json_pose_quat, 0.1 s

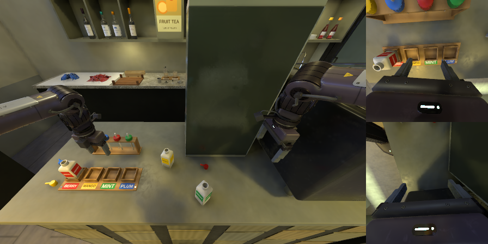R 463 -340 262, 0 0 -100, 100 -3 0, 110. L 503 395 177, 0 0 -100, -15 -99 0, 76. Base. Camera 142 1 648, 78 0 -63, 0 -100 0
{"right": {"position": [0.463, -0.340, 0.262], "rotation": [0.001, 0.718, 0.696, -0.001], "gripper": 0.110}, "left": {"position": [0.503, 0.395, 0.177], "rotation": [0.001, -0.997, 0.074, 0.000], "gripper": 0.076}, "base": [0.000, 0.000, 0.000]}

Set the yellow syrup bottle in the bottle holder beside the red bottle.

{"right": {"rotation": [0.000, 0.718, 0.696, 0.000]}, "left": {"position": [0.512, 0.341, 0.177], "rotation": [-0.003, -0.996, 0.091, 0.001]}}
